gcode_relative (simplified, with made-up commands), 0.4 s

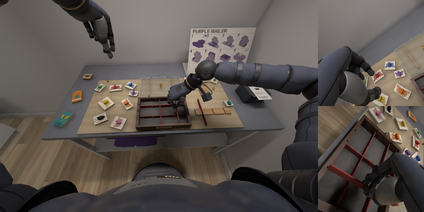R 437 -114 80, 4 -10 -99, 3 99 -10, 0, tips 14 40 124, 23 52 126, 6 53 125, -10 43 56, -22 42 51. L 481 128 348, 0 0 -100, -100 0 0, 14, tips 15 -26 124, 15 -66 126, 6 -44 74, -10 -40 66, -21 -39 60. Base. Camera 123 -5 523, 58 -4 -81, -6 -100 0

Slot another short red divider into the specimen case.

T1 G91 G1 X-0.3 Y2.2 Z-6.7 A0.4 B-2.8 C-1.3 S0.0
T2 G91 G1 X0.0 Y0.0 Z0.0 A0.0 B0.0 C0.0 S14.1
